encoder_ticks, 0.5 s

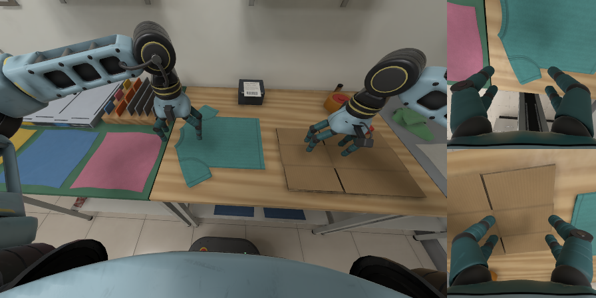R joints 99 72 -89 117 97 -97 -38, 412 -294 126, 0 0 -100, 11 99 0, 83, tips 19 -49 131, 19 50 131, -19 50 131, -19 -50 131. L joints 104 45 -89 112 -77 96 -16, 419 141 155, 0 0 -100, 11 -99 0, 83, tips 19 49 131, 19 -50 131, -19 -50 131, -19 51 131. Torso joints 621. Base. Head 3 54. Camera 126 3 490, 58 3 -82, 5 -100 0
3173,2871,1037,3384,3149,941,1614,83,19,-49,131,19,50,131,-19,50,131,-19,-50,131,3228,2561,1030,3326,1171,3139,1869,83,19,49,131,19,-50,131,-19,-50,131,-19,51,131,621,0,0,2048,2080,2668

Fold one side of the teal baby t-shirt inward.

3155,2809,1033,3401,3139,967,1895,42,19,-26,131,19,28,131,-19,28,131,-19,-28,131,3208,2566,1004,3371,1145,3101,2106,44,19,27,131,19,-30,131,-19,-30,131,-19,30,131,621,0,0,2048,2080,2668
